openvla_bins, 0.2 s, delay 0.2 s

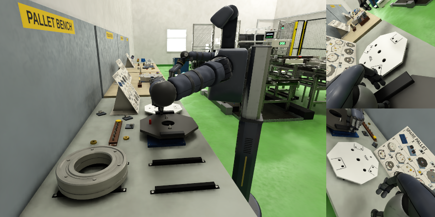R 95 -215 1530, 0 95 32, -83 18 -53, 33, tips 15 23 124, 23 71 126, 6 71 125, -10 40 66, -22 40 60. L -11 17 1161, 3 94 35, 9 34 -93, 33, tips 15 -23 124, 24 -71 126, 6 -71 125, -10 -40 66, -21 -39 59. Base. Camera 463, 0 -95 -32

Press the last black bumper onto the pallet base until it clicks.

128 128 128 128 128 128 87 128 128 128 128 128 128 128 128 128 128 128 128 128 128 128 129 121 126 128 120 125 87 128 128 128 128 128 128 128 128 128 128 128 128 128 128 128 128 128 128
